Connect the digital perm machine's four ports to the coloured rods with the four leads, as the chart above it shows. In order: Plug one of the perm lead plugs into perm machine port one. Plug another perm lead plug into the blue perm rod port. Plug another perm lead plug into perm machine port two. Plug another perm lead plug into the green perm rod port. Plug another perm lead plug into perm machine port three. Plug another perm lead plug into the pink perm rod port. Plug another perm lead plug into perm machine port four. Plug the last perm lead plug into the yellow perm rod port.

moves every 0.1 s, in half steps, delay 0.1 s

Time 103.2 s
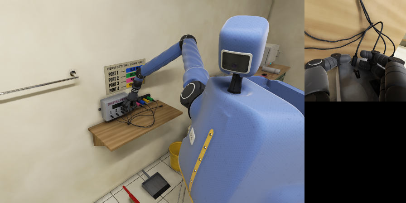C527 R457708600470593479444465425021t500477659i515521660m485521660e566559583

R517468500
R535452503501506499500
R560446507507516498500
R580454515516528498500
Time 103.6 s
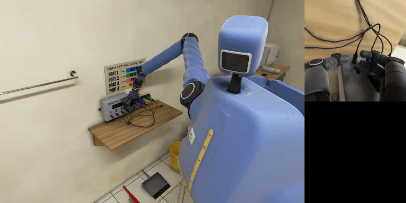C527 R461702601470594481441467427020t500478659i515521660m485521660e573551580

R590470528524542498500
R594482537527552498500e566468474
R596488539527554498500m500499500e557476477
R592492540527554498500
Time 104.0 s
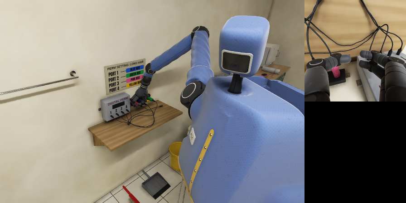C527 R480696608470595507420478444020t500478659i515521660m485521660e588542574

R590492547528556496500
R588496553524558495500
R585502562520558497500
R580508573516560498500
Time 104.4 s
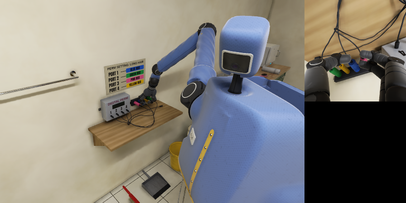C527 R499695620480592534403487478020t500478659i515521660m485520660e592538571

R576512583510562498500
R572518593504562498500
R563522599501562501500
R558524602497560503500
